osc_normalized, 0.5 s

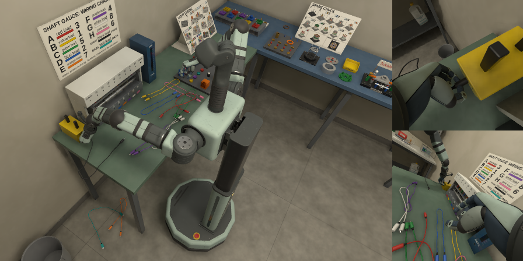R 391 -301 1102, 4 42 -91, 67 66 33, 14, tips 13 21 105, 13 58 105, 6 36 62, -8 34 55. L 676 253 892, 44 -40 -80, 3 -89 46, 2, tips 14 -28 90, 15 -48 92, 5 -38 53, -8 -36 47. Base. Camera -220 718 2106, 27 -56 -79, -85 -53 8

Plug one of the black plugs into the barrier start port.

[0.002, 0.001, -0.001, 0.000, 0.000, 0.000, 0.65, 0.000, 0.000, 0.000, 0.000, 0.000, 0.000, 0.000, 0.000, 0.000, 0.000, 0.000, 0.000, -0.026, 0.017, -0.011, 0.000, 0.000, 0.000, 1.00, 0.000, 0.000, 0.000, 0.000, 0.000, 0.000, 0.000, 0.000, 0.000, 0.000, 0.000, 0.000, 0.001, 0.000, -0.001]
